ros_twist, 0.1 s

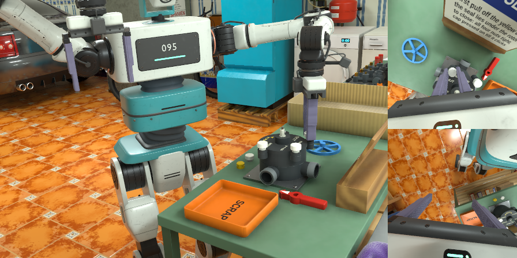R 290 -234 308, 0 0 -100, 0 100 0, 128. L 477 268 115, 0 0 -100, 90 -43 0, 25. Camera 1325 -416 528, -87 35 -34, 40 91 -7

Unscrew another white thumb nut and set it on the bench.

right_twist: {linear: {x: 0.000, y: 0.000, z: 0.000}, angular: {x: 0.00, y: 0.00, z: 0.00}}
right_gripper: {position: 0.128}
left_twist: {linear: {x: 0.000, y: 0.000, z: 0.000}, angular: {x: 0.00, y: 0.00, z: 2.06}}
left_gripper: {position: 0.000}
